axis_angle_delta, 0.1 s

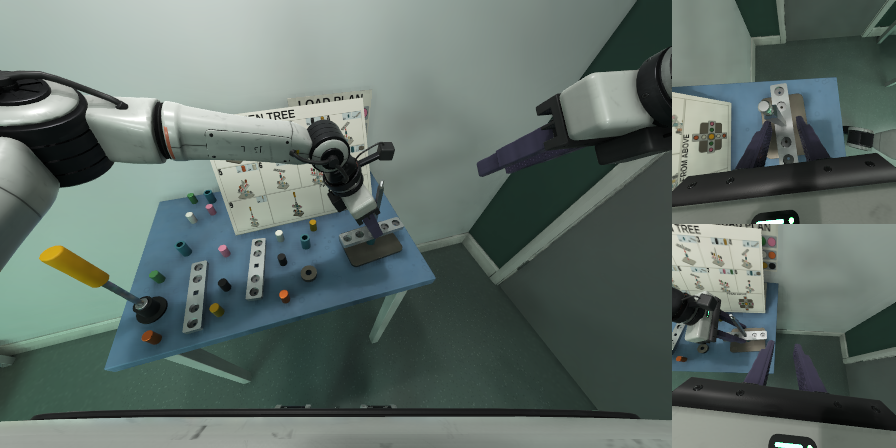R 439 -255 1102, 56 10 -82, 17 -99 0, 36. L 500 -88 887, 15 -40 -91, -93 -36 0, 46. Base. Head 0 50. Camera 147 -1 1308, 65 0 -76, 0 -100 0

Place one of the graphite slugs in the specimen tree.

right position: 0.3 5.1 -2.0; rotation: -0.11 0.22 0.97 4.8
left position: -1.3 2.7 0.9; rotation: 0.31 0.15 -0.94 1.6
